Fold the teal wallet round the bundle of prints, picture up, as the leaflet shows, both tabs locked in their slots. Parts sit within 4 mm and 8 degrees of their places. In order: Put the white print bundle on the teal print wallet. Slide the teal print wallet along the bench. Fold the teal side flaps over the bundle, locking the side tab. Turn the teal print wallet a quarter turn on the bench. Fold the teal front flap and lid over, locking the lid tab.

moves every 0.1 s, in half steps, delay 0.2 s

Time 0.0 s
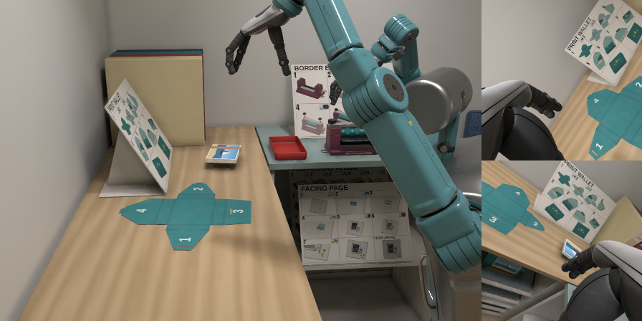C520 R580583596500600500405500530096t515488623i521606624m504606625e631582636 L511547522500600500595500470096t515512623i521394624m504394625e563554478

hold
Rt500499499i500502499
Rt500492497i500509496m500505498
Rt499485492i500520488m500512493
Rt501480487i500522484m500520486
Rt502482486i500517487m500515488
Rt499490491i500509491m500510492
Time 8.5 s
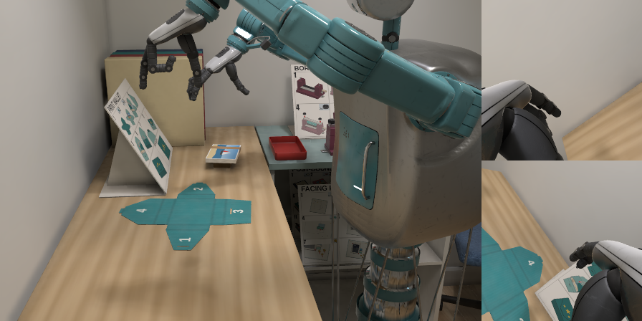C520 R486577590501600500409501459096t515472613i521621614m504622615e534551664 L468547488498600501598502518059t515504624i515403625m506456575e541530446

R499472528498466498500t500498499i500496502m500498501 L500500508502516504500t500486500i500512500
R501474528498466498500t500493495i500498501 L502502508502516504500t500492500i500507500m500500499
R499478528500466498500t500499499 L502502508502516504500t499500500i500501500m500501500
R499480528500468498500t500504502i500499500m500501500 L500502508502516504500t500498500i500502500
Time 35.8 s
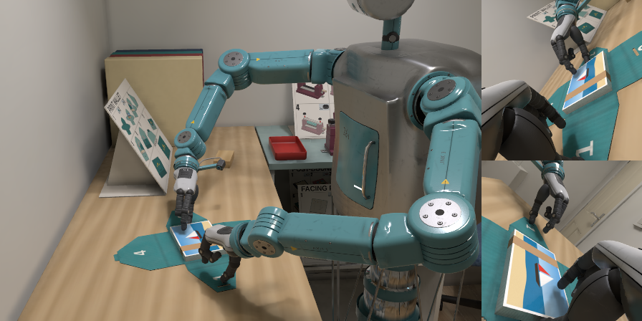C520 R467642527497594466493466406028t515517624i515576626m507544575e497564616 L487642477475594523567534434028t515483624i515424625m506457574e577590418

R484480571 L506490494
R483480591 L517480483
R483484599 L527474473
R485492593e524494555 L531480467
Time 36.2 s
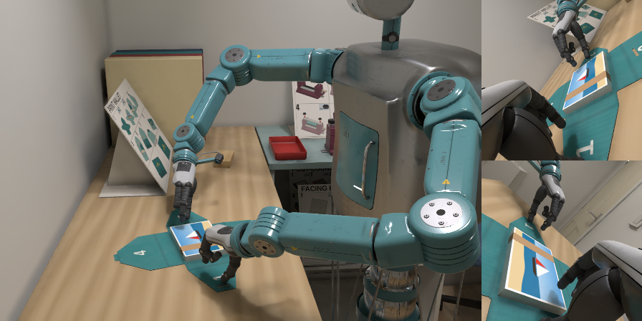C520 R465639535497594466492466406028t515517624i515576626m507544575e499561622 L488641476476594523567534434028t515483624i515424625m506457574e577590417

R485498579e524506547 L529488469
R490502546e515512529 L517496481
R497502516e504502508 L506498494
Re500498500
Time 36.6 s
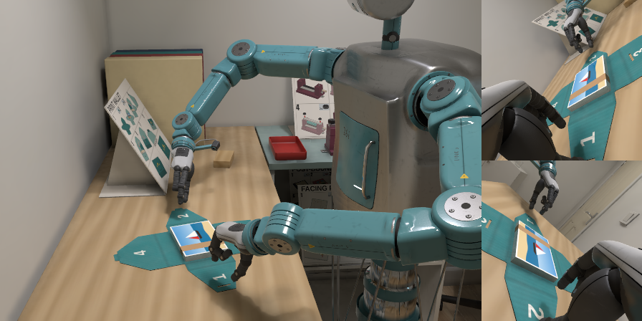C520 R462637555497594465493465406028t515517624i515576626m507544575e504559634 L494637470475594523567534434028t515483624i515424625m506457574e584586413

hold
hold
R500516498 L500516502
R500530498 L500530504
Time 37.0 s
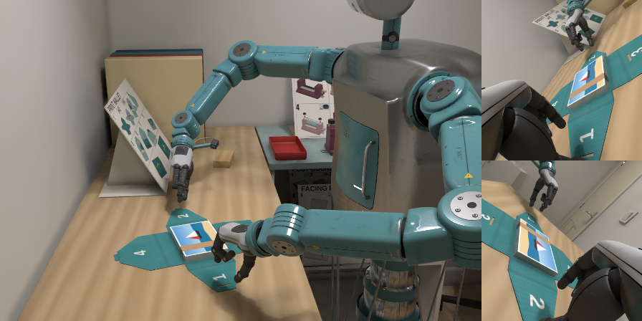C520 R462637557497594466493466406028t515517624i515576625m507544575e504560635 L495637469475594524567534434028t515483624i515424625m506457574e585586413

R502530496 L500530506
R502520494 L498520506
R502510490 L496510508
R502504488 L492504510
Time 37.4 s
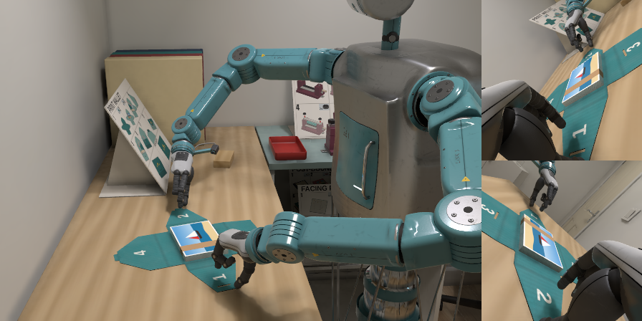C520 R462642556497594466493466406028t515517624i515576625m507544575e504563634 L495641470476594524567534434028t515483624i515424625m506457574e585588414

R502504488 L492504510
R502504488 L494504508e490496500
L496502506t500499500
R502504494
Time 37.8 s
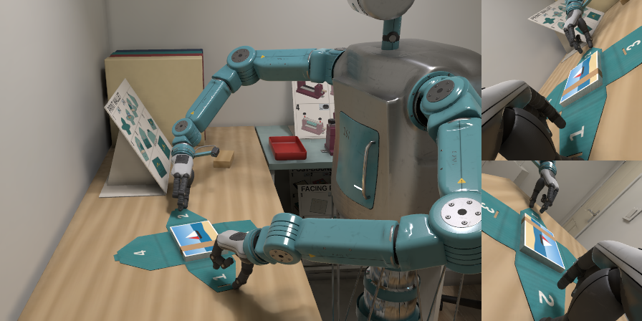C520 R462642554497594466493466406028t515517624i515576625m507544575e503564633 L493642472475594524567534434028t515483624i515424625m506457574e583589415

R502500496t501503500 L498498504t501497500
R502498496t501504500 L498494502
R502494498t502505500 L498490502t501496500
R502488498t502506500 L500486502t502495500
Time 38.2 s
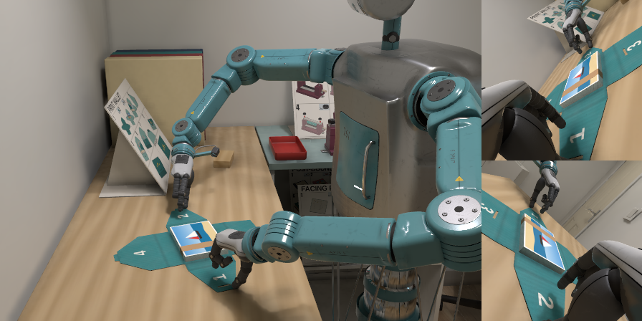C520 R462642553497594466493466406031t514514624i515576626m507544575e503563633 L493642473476594523567534434030t514485624i515424625m506457574e582588414

R502484496 L500482504t502494500
R502484496t502507500 L498478504
R502480494t503508500 L498476506t502493500
R504478492 L496474508t502493499
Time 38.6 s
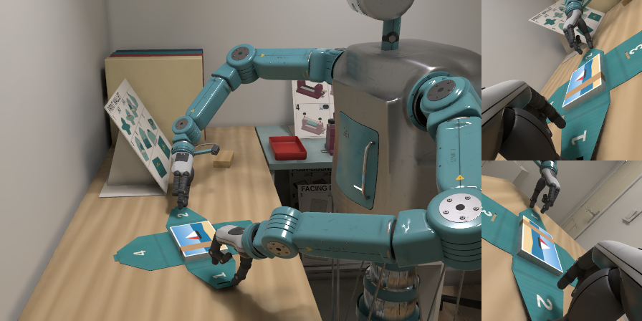C520 R462640553497594466493466406031t514514625i515576626m507544575e503562633 L493639473475594523567534434031t514486625i515424625m506457574e582587414

R504478492502498500500 L496472510t502495499
R504478490506500500500t499498500 L494472512498500496500t500501500
R505476480518500497500 L491472518490500488500t499503500
R505476472530500497500t499496500e484432449 L487474522483500481500
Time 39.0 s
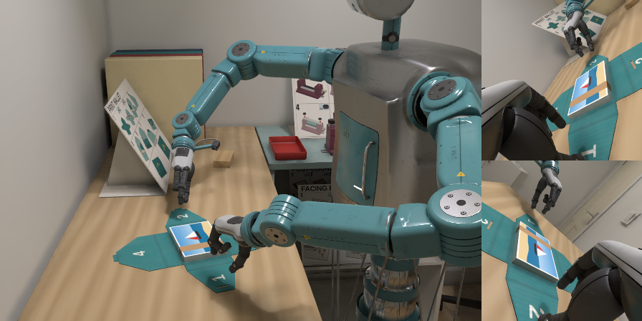C520 R463636552497594466493466406024t517521625i515576625m507544575e503559633 L492634474475594523567534434024t516479624i515424625m506457574e582585414

R507476466538500497500e484424429 L487478518481500481500t499502500
R509482466538500497500e485426416 L489484518483500485500
R507486470534500499500e491440416 L491486518483500485500
R505490478526500499500e498458438 L491486518485500484500
